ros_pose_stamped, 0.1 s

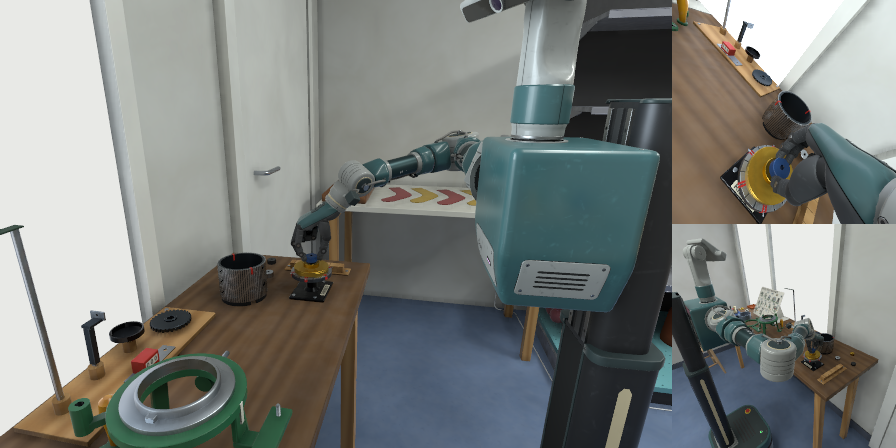R 454 -293 102, 4 1 -100, 97 24 4, 22, tips 15 29 124, 23 65 125, 6 66 125, -10 40 63, -21 39 56. Base. Camera 236 613 469, 16 -94 -29, -99 -17 0
pose: {position: {x: 0.4543, y: -0.2929, z: 0.1016}, orientation: {x: 0.617, y: 0.787, z: 0.017, w: 0.010}}
gripper: {position: 0.0218}
thumb: {thumb_x: 0.0154, thumb_y: 0.0286, thumb_z: 0.1242}
index: {index_x: 0.0235, index_y: 0.0652, index_z: 0.1250}
middle: {middle_x: 0.0059, middle_y: 0.0656, middle_z: 0.1251}
ring: {ring_x: -0.0096, ring_y: 0.0400, ring_z: 0.0626}
little: {little_x: -0.0207, little_y: 0.0392, little_z: 0.0564}
base: {forward: 0.0000, left: 0.0000, turn_left: 0.000}

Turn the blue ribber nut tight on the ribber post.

pose: {position: {x: 0.4544, y: -0.2933, z: 0.1021}, orientation: {x: 0.709, y: 0.705, z: 0.016, w: 0.011}}
gripper: {position: 0.0069}
thumb: {thumb_x: 0.0173, thumb_y: 0.0528, thumb_z: 0.1153}
index: {index_x: 0.0217, index_y: 0.0522, index_z: 0.1213}
middle: {middle_x: 0.0060, middle_y: 0.0520, middle_z: 0.1204}
ring: {ring_x: -0.0096, ring_y: 0.0399, ring_z: 0.0604}
little: {little_x: -0.0204, little_y: 0.0397, little_z: 0.0542}
base: {forward: 0.0001, left: 0.0000, turn_left: 0.000}
